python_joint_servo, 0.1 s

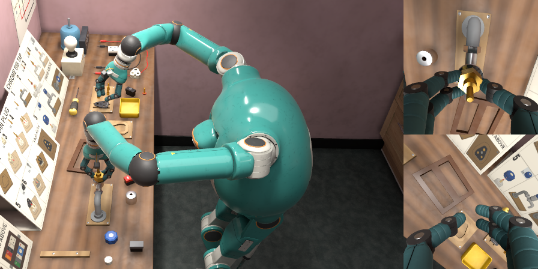R joints 75 72 -42 116 -105 89 -82, 514 -243 238, 42 5 -90, 70 -65 29, 14, tips 0 -16 145, 12 15 147, -12 15 147. L joints 103 41 -85 83 -83 80 65, 520 63 130, 1 0 -100, 100 3 1, 18, tips 0 19 144, 12 -20 146, -12 -14 145. Torso joints 466. Base. Camera 362 1263 1381, -11 -74 -66, -99 8 8
right.servo_j([1.304, 1.257, -0.729, 2.019, -1.826, 1.557, -1.438])
right.gripper.move(0.014)
right.move_thumb(0.000, -0.016, 0.145)
right.move_index(0.012, 0.015, 0.147)
right.move_middle(-0.012, 0.015, 0.147)
left.servo_j([1.790, 0.714, -1.485, 1.454, -1.445, 1.390, 1.131])
left.gripper.move(0.018)
left.move_thumb(0.000, 0.019, 0.144)
left.move_index(0.012, -0.020, 0.146)
left.move_middle(-0.012, -0.014, 0.145)
torso.move(0.466)
base.move(0.000, 0.000, 0.000)

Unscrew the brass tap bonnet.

right.servo_j([1.305, 1.256, -0.730, 2.023, -1.826, 1.559, -1.433])
right.move_index(0.012, 0.015, 0.146)
right.move_middle(-0.012, 0.015, 0.146)
left.servo_j([1.799, 0.728, -1.498, 1.468, -1.437, 1.385, 1.594])
left.gripper.move(0.004)
left.move_thumb(0.000, -0.018, 0.121)
left.move_index(0.012, 0.012, 0.130)
left.move_middle(-0.012, 0.008, 0.133)
